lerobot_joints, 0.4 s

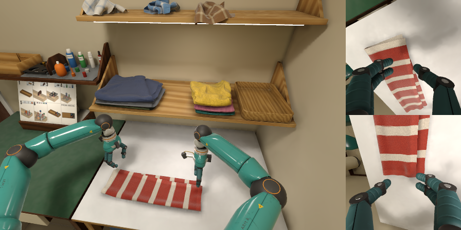R joints 106 68 -73 87 -75 99 -135, 520 -249 884, -24 0 -97, 97 0 -24, 53, tips 0 -35 146, 12 35 147, -12 34 147. L joints 108 58 -69 87 -81 91 29, 562 147 896, -4 -10 -99, 91 -42 0, 43, tips 0 30 146, 12 -30 146, -12 -29 146. Torso joints 386. Base. Camera 38 -206 1601, 79 12 -60, 14 -99 -1
{"right_j1.pos": 106.3, "right_j2.pos": 67.5, "right_j3.pos": -73.2, "right_j4.pos": 87.2, "right_j5.pos": -75.3, "right_j6.pos": 98.9, "right_j7.pos": -135.3, "right_grip.pos": 42, "right_thumb_x.pos": 0.0, "right_thumb_y.pos": -35.4, "right_thumb_z.pos": 145.5, "right_index_x.pos": 11.5, "right_index_y.pos": 34.7, "right_index_z.pos": 146.9, "right_middle_x.pos": -11.5, "right_middle_y.pos": 34.5, "right_middle_z.pos": 146.7, "left_j1.pos": 108.4, "left_j2.pos": 58.1, "left_j3.pos": -69.3, "left_j4.pos": 86.8, "left_j5.pos": -81.4, "left_j6.pos": 90.6, "left_j7.pos": 28.7, "left_grip.pos": 34, "left_thumb_x.pos": 0.0, "left_thumb_y.pos": 30.2, "left_thumb_z.pos": 145.7, "left_index_x.pos": 11.5, "left_index_y.pos": -29.6, "left_index_z.pos": 146.1, "left_middle_x.pos": -11.5, "left_middle_y.pos": -29.3, "left_middle_z.pos": 146.4, "t1.pos": 386.2, "forward.pos": 0.0, "left.pos": 0.0, "turn_left.pos": 0.0}

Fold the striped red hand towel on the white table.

{"right_j1.pos": 107.7, "right_j2.pos": 72.0, "right_j3.pos": -71.4, "right_j4.pos": 93.1, "right_j5.pos": -78.3, "right_j6.pos": 96.4, "right_j7.pos": -133.4, "right_grip.pos": 42, "right_thumb_x.pos": 0.0, "right_thumb_y.pos": -35.2, "right_thumb_z.pos": 145.5, "right_index_x.pos": 11.5, "right_index_y.pos": 35.3, "right_index_z.pos": 146.6, "right_middle_x.pos": -11.5, "right_middle_y.pos": 34.4, "right_middle_z.pos": 146.8, "left_j1.pos": 108.4, "left_j2.pos": 58.1, "left_j3.pos": -69.3, "left_j4.pos": 86.8, "left_j5.pos": -81.4, "left_j6.pos": 90.6, "left_j7.pos": 28.8, "left_grip.pos": 34, "left_thumb_x.pos": 0.0, "left_thumb_y.pos": 30.0, "left_thumb_z.pos": 145.7, "left_index_x.pos": 11.5, "left_index_y.pos": -29.4, "left_index_z.pos": 146.1, "left_middle_x.pos": -11.5, "left_middle_y.pos": -29.4, "left_middle_z.pos": 146.3, "t1.pos": 386.2, "forward.pos": 0.0, "left.pos": 0.0, "turn_left.pos": 0.0}
